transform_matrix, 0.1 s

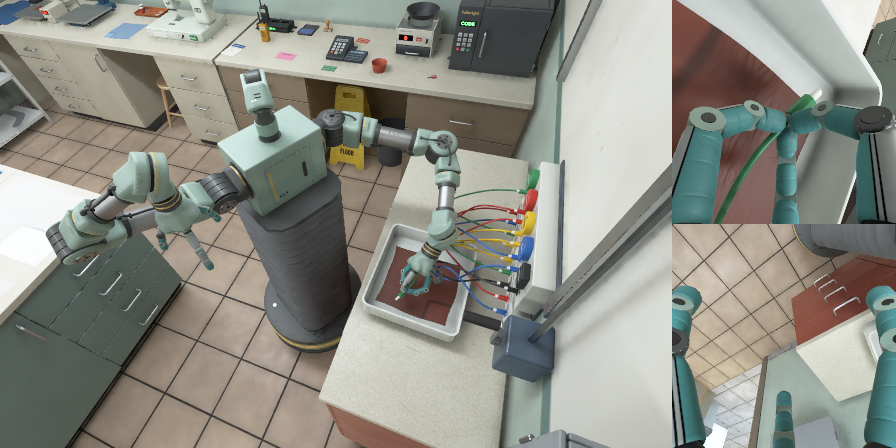R 217 -346 441, 0 0 -100, 57 82 0, 142, tips 0 -82 147, 71 41 147, -71 41 147. L 530 100 52, 5 -67 -74, 6 -74 67, 5, tips 0 14 130, 9 -2 133, -9 -2 133. Base. Camera 852 -349 1132, -51 33 -79, 63 77 -8
right matrix: -0.820 0.572 0.002 0.217 0.572 0.820 0.004 -0.346 0.001 0.004 -1.000 0.441; gripper: 0.142; thumb: 0.000 -0.082 0.147; index: 0.071 0.041 0.147; middle: -0.071 0.041 0.147
left matrix: 0.997 0.060 0.054 0.530 0.081 -0.739 -0.669 0.100 0.000 0.671 -0.742 0.052; gripper: 0.005; thumb: 0.000 0.014 0.130; index: 0.009 -0.002 0.133; middle: -0.009 -0.002 0.133
base: 0.000 0.000 0.000

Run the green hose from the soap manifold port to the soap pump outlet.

right matrix: -0.820 0.572 0.002 0.217 0.572 0.820 0.002 -0.345 0.000 0.003 -1.000 0.442
left matrix: 0.997 0.055 0.059 0.530 0.081 -0.683 -0.726 0.101 0.000 0.728 -0.685 0.066; gripper: 0.000; thumb: 0.000 0.012 0.130; index: -0.001 0.001 0.127; middle: 0.001 0.001 0.128
